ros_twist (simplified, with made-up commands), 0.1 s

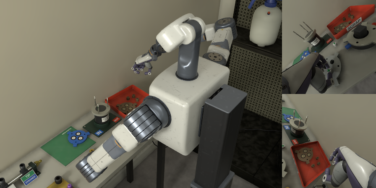R 528 -320 183, 0 0 -100, 90 43 0, 15, tips 17 26 106, 17 68 108, 6 44 74, -10 40 66, -21 39 59. L 359 -29 15, 0 0 -100, -100 6 0, 5, tips 18 -32 107, 18 -60 109, 6 -45 63, -10 -43 56, -22 -42 50. Base. Camera -473 859 1227, 52 -60 -61, -76 -65 -1

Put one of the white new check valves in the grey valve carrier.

right_twist: {linear: {x: 0.000, y: 0.000, z: 0.000}, angular: {x: 0.00, y: 0.00, z: 0.00}}
right_gripper: {position: 0.015}
right_thumb: {thumb_x: 0.000, thumb_y: 0.000, thumb_z: 0.000}
right_index: {index_x: 0.000, index_y: 0.000, index_z: 0.000}
right_middle: {middle_x: 0.000, middle_y: 0.000, middle_z: 0.000}
right_ring: {ring_x: 0.000, ring_y: 0.000, ring_z: 0.000}
right_little: {little_x: 0.000, little_y: 0.000, little_z: 0.000}
left_twist: {linear: {x: 0.001, y: 0.001, z: -0.025}, angular: {x: 0.13, y: 0.00, z: 0.00}}
left_gripper: {position: 0.000}
left_thumb: {thumb_x: 0.000, thumb_y: 0.000, thumb_z: 0.000}
left_index: {index_x: 0.000, index_y: 0.000, index_z: 0.000}
left_middle: {middle_x: 0.000, middle_y: 0.000, middle_z: 0.000}
left_ring: {ring_x: 0.000, ring_y: 0.000, ring_z: 0.000}
left_little: {little_x: 0.000, little_y: 0.000, little_z: 0.000}
cmd_vel: {linear: {x: 0.000, y: 0.000}, angular: {z: 0.00}}
